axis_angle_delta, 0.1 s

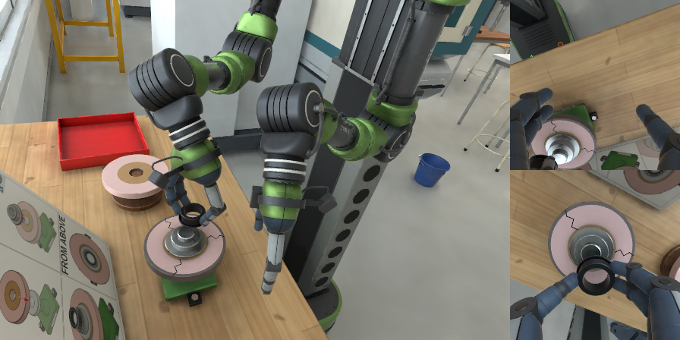R 463 226 148, 0 0 -100, 51 -86 0, 36, tips 0 -27 144, 12 26 146, -12 27 146. L 378 353 152, -1 0 -100, 43 90 0, 104, tips 0 61 146, 12 -60 147, -12 -60 147. Base. Camera 604 631 577, -43 -68 -60, -89 43 15

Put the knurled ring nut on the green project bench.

right position: -4.3 -3.8 -0.4; rotation: -0.71 0.67 0.21 0.2; gripper: 2.2; thumb: 0.0 2.2 -0.8; index: 0.0 -1.9 -0.6; middle: 0.0 -1.9 -0.6
left position: 0.0 0.0 0.0; rotation: 0.97 0.22 0.03 0.1; gripper: 10.5; thumb: 0.0 0.0 0.0; index: 0.0 0.0 0.0; middle: 0.0 0.0 0.0
base: 0.0 0.0 0.0
